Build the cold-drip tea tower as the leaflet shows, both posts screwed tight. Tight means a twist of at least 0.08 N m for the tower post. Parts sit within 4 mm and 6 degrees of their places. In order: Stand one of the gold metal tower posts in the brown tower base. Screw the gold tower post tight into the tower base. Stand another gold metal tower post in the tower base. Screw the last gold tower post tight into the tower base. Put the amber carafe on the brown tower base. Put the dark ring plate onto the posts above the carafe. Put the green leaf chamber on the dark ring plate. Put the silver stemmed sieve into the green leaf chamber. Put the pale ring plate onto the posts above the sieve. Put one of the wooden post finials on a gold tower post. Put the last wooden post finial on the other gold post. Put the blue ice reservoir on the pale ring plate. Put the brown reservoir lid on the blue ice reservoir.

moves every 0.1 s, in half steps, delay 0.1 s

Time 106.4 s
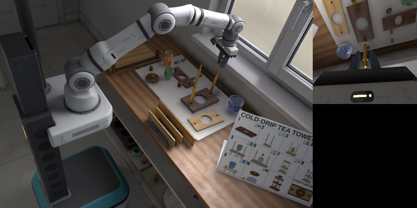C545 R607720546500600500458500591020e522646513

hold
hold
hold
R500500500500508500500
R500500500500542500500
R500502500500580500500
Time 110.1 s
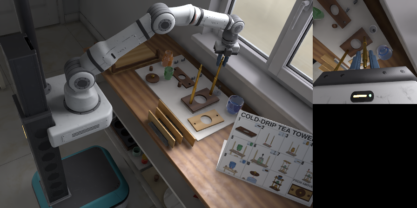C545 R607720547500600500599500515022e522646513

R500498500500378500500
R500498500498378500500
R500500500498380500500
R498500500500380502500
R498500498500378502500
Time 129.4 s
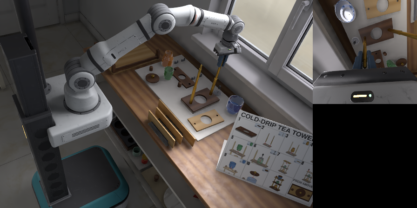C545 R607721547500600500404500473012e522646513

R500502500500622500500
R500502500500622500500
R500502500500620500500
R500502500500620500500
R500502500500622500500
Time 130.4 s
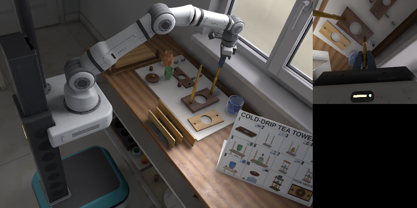C545 R607721547500600500524500597012e522646513

R500502500500622500500
R500502500500622500500
R500502500500620498500
R500502500500620498500
R500502500500620500500
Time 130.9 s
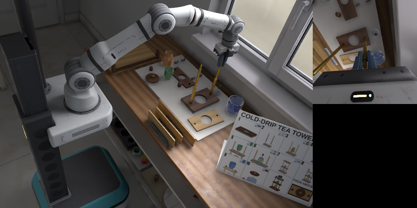C545 R607721547500600500596500528012e522646513

R500502500500622500500
R500502500500622500500
R500502500500622500500
R500502500500596500500
R500502500500552500500
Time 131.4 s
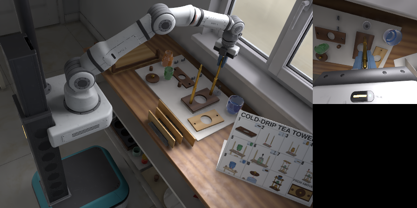C545 R607721547500600500573500431012e522646513

hold
hold
hold
R500502500500500500510
hold
hold
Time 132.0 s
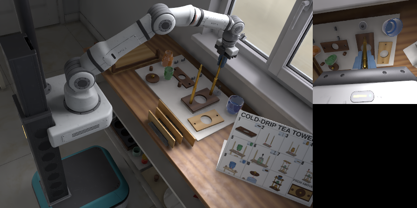C545 R607721547500600500555500416012e522646513

R500500500
hold
hold
R500498500500474500500
R500498500500430500500
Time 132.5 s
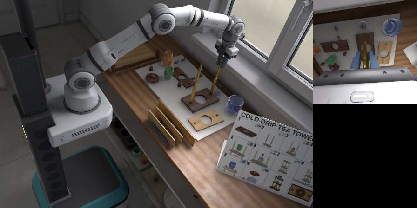C545 R607721547499600500555500416022e522646513

R500498500500394500500
R500500500500382500500
R500498498500380500500
R498500498500380500500
R498498500500380500500
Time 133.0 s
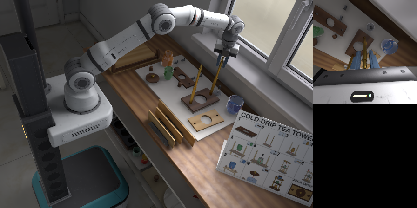C545 R607721547500600500598500483022e522646513

R500500500500378500500
R500498500500378500500
R500500498500380500500
R500498500500380500500
R500500500498380500500
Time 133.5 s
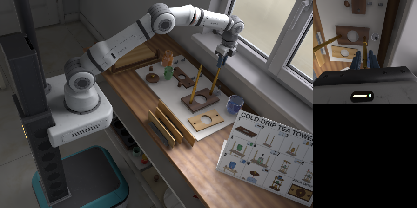C545 R607721546500600500565500576022e522646513

R500500500498380500500
R498500500500380502500
R498500500500378502500
R500500500500378500500
R500500500500380500500
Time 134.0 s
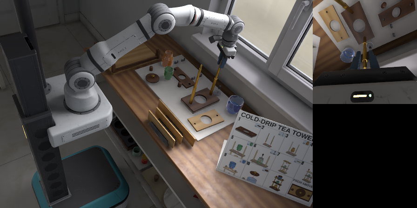C545 R607721546500600500467500595022e522646513

R500498500500380500500
R500500498500380500500
R500498500500380500500
R500498500498380500500
R500500500498380500500
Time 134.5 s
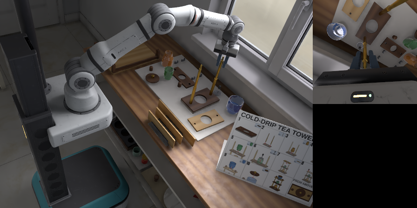C545 R607721546500600500402500520022e522646513

R500500500500378500500
R500500500500378500500
R500498500500380500500
R498500500500380500500
R500500500500380500500
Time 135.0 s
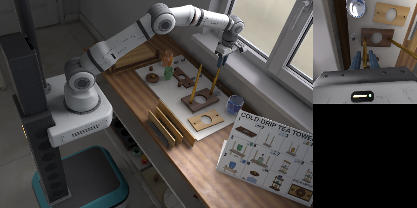C545 R607721547500600500433500426022e522646513

R500498498500380500500
R500498500500404500500
R500500500500448500500
hold
hold
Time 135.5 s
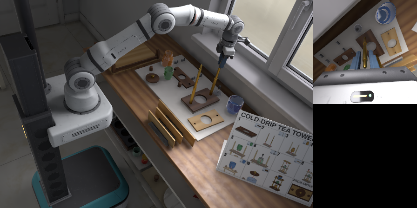C545 R607721547500600500511500401022e522646513

hold
R498498500500500500479
hold
hold
hold
hold
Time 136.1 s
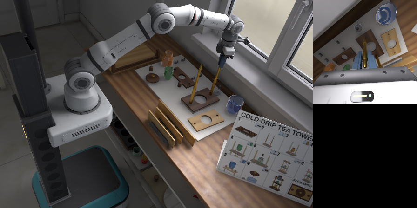C545 R607721547500600500512500401012e522646513

R500500500
R500500500500508500500
R500502500500546500500
R500502500500586500500
R500504500500612500500
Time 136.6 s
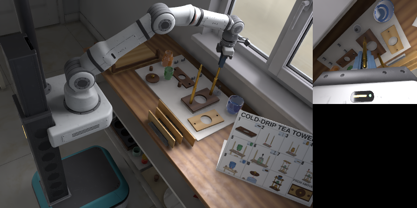C545 R607721547500600500493500400012e522646513

R500504500500618500500
R500504500500618500500
R500504500500618500500
R500504500500618500500
R500504500500618500500
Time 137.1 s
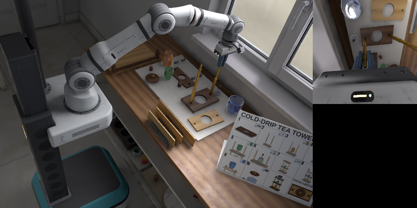C545 R607721547500600500412500453012e522646513

R500504500500618500500
R500504500500618498500
R500504500500618498500
R500504500500618500500
R500504500500618500500
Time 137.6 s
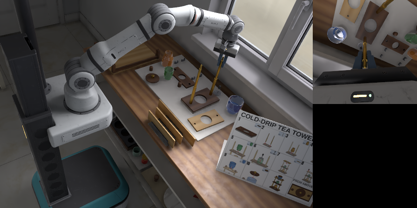C545 R607721547500600500413500550012e522646513

R500504500500618498500
R500504500500618498500
R500504500500618498500
R500504500500618498500
R500504500500618498500
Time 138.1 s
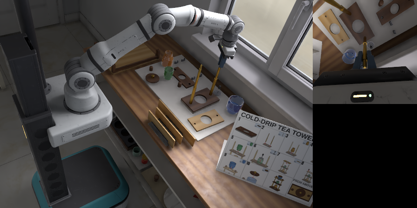C545 R607721547500600500497500600012e522646513

R500504500500618498500
R500504500500618500500
R500504500500618500500
R500504500500618500500
R500504500500618498500
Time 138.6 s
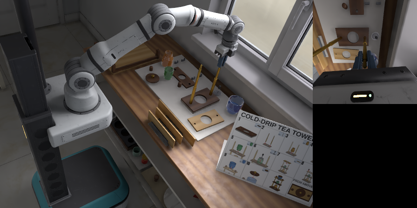C545 R607721547500600500583500555012e522646513

R500504500500618498500
R500504500500618500500
R500504500500618500500
R500504498500618498500
R500504500500612498500
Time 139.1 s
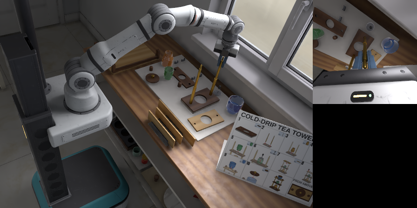C545 R607721546500600500591500459012e522647513

R500504500500574498500
R502504502500532498500
hold
hold
R500504500500500500524
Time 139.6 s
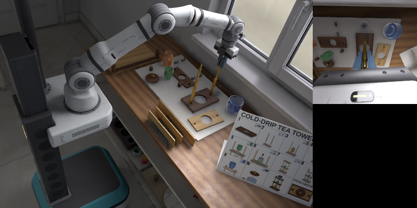C545 R607721546500600500566500425012e522646513

hold
hold
hold
R500498500
hold
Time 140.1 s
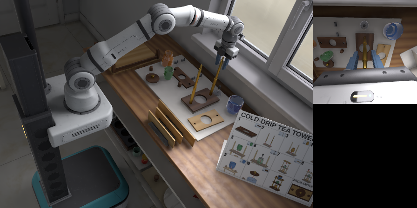C545 R607722546500600500566500424036e522646513

R500498500
R500488500
R500476500
R500458500
R500444500
R500436498
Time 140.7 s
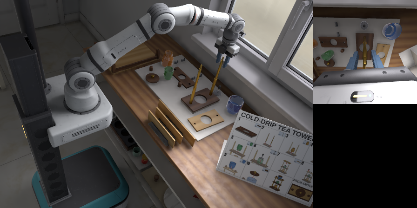C545 R607717547500600500566500425036e521646513

R498438498
R498450498
R498466500
R500484500
hold
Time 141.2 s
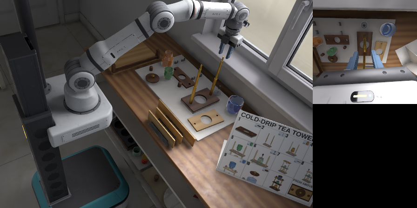C545 R607704546500600500566500425036e520644513

hold
hold
R498500500498494498539
R498498502498488498500
R498498504496478498500
R498498504492470496500
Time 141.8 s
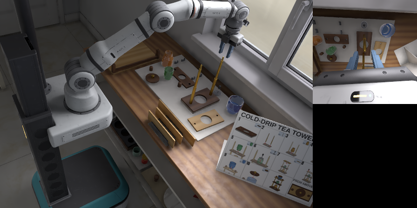C545 R607703546500600499568499427039e520644513

R496498506490464496500
R492496508490462496500
R492498506490460498500
R494500504490460498500
R492502506488460500500
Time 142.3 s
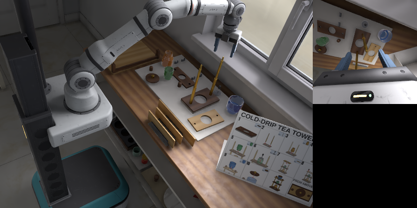C545 R606703548504600492587492451075e518642515

R492502506488462500500
R490502508488462500500
R490502506488462500500
R488500506488462502500
R488502506488462502500
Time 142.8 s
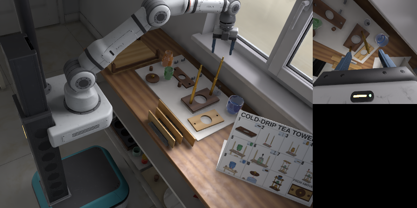C545 R604704549509598484598489484075e515641518

R490504506488462504500
R488504506486462504500
R486504506486462504500
R486504508486462504500
R486504506486462506500
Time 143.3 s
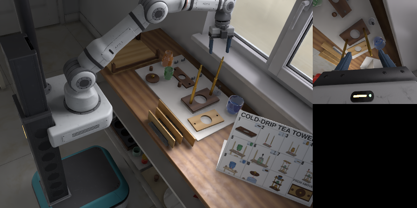C545 R601705551512596477598492518075e513639521

R486504508486462506500
R484504508486462506500
R484504506486464506500
R484506506486464508500
R484508508486464508500
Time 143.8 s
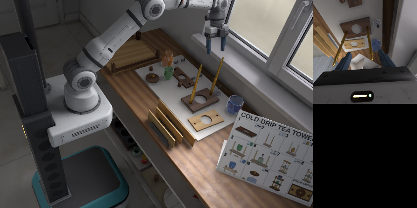C545 R597706553516594470587501549075e509637523

R484506508484462508500
R482506508484462508500
R482506510484464508500
R482508510486464508500
R484506510486464510500
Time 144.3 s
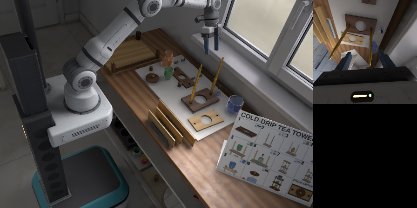C545 R593708555520591463566515573075e506635525

R482508510484464510500
R482508510484464510500
R482508510484464510500
R482506510484466510500
R482508512482466510500
